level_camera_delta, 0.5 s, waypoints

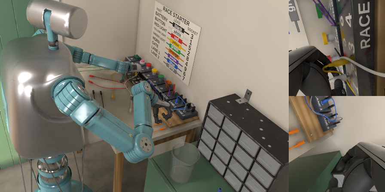R 175 859 1014, 26 91 -33, 79 0 61, 12, tips 18 28 107, 17 66 108, 6 44 75. L 13 930 1614, -16 57 81, -97 8 -24, 0, tips 17 -35 106, 18 -56 108, 7 -45 63. Base. Camera 994, 5 58 82, 100 -9 0

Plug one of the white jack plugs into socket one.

R500500500500500500501t500499500i500500500 L496515499500500500499t503484491i503515490m500500500
